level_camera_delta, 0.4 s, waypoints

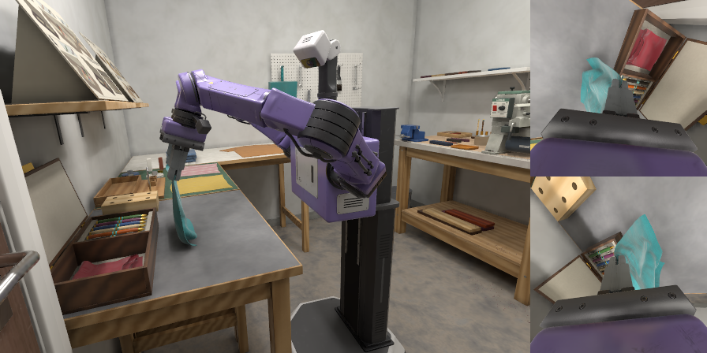R -293 163 861, -35 93 -7, 94 35 -3, 3. L -228 163 675, -32 94 -12, -83 -34 -45, 3. Base. Camera 376, -1 26 97, 100 5 0

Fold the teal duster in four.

R508465447506466514503 L508465431490518511503 B500500500
